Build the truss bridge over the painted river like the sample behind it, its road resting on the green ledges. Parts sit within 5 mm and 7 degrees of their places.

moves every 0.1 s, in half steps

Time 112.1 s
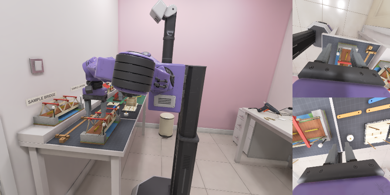C514 R451574512500600500510500600025e495492578 L440564401500600500400500510060e488507332

hold
hold
hold
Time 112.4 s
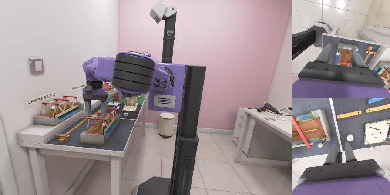C514 R451574512500600500510500600025e495492578 L440564401500600500400500510060e488507332

done
